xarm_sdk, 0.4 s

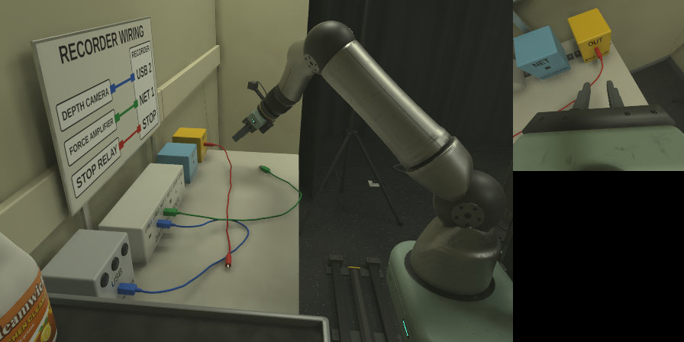R 531 -496 104, 67 -22 -71, -32 -95 0, 30. Base. Camera 367 643 537, 9 -90 -44, -99 -10 2
arm.set_servo_cartesian([531.4, -496.1, 103.5, -179.8, -44.9, -18.7])
arm.set_gripper_position(233)
base.move(0.0, 0.0, 0.0)

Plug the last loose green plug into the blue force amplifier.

arm.set_servo_cartesian([466.4, -454.8, 99.4, -179.6, -43.5, -35.5])
base.move(0.0, -0.1, 0.0)
